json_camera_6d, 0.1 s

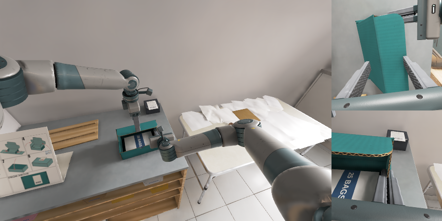R -60 128 814, -27 -19 94, 96 -14 25, 2. L -159 69 705, -2 74 68, 35 64 -68, 80. Base. Camera 718, 0 -78 -63
{"right": {"position": [-0.060, 0.128, 0.814], "rotation": [-0.086, -0.971, -0.224, 0.958, -0.143, 0.250], "gripper": 0.002}, "left": {"position": [-0.159, 0.069, 0.705], "rotation": [0.937, -0.219, 0.273, 0.349, 0.639, -0.685], "gripper": 0.080}, "base": [0.000, 0.000, 0.000]}

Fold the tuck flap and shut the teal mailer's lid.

{"right": {"position": [-0.061, 0.128, 0.813], "rotation": [-0.083, -0.971, -0.222, 0.955, -0.141, 0.260], "gripper": 0.000}, "left": {"position": [-0.161, 0.085, 0.723], "rotation": [0.935, -0.223, 0.276, 0.353, 0.650, -0.673], "gripper": 0.080}, "base": [0.000, 0.000, 0.000]}
